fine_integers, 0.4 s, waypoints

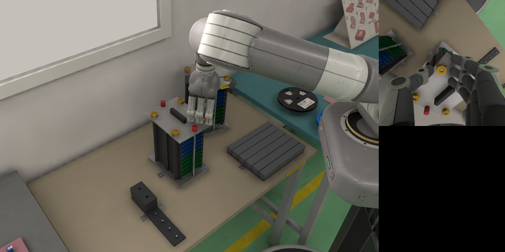R 488 -267 1027, 1 3 -100, 10 99 3, 34, tips 0 -30 176, 30 28 178, 0 28 178, -30 27 178. Base. Camera 419 706 1826, 9 -75 -66, -99 -13 1
48795,-26701,102736,1501,31315,497,3448,0,-2999,17597,3034,2750,17808,0,2779,17756,-3035,2681,17769,0,0,0

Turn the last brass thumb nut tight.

48841,-26724,104809,544,31351,512,3383,0,-3017,17627,3034,2725,17783,0,2812,17756,-3034,2714,17763,-7,0,0
